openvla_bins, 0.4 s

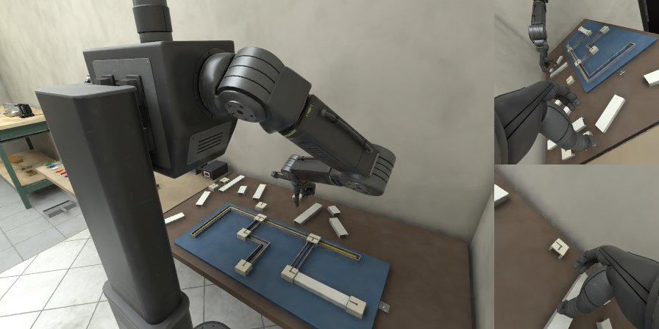R 207 135 964, 5 91 41, 57 -36 74, 57, tips 13 5 105, 20 74 105, 6 74 105, -8 33 55, -18 33 50. L -223 2 1084, 6 91 41, -85 -17 50, 50, tips 13 -8 105, 20 -71 105, 5 -70 105, -9 -34 56, -18 -33 50. Base. Camera 580, -5 -91 -42

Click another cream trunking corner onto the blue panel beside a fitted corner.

131 115 182 129 126 127 180 128 128 128 128 128 128 128 128 128 128 128 128 128 128 128 128 128 129 128 128 128 160 128 128 128 128 128 128 128 128 128 128 128 128 128 128 128 128 128 128
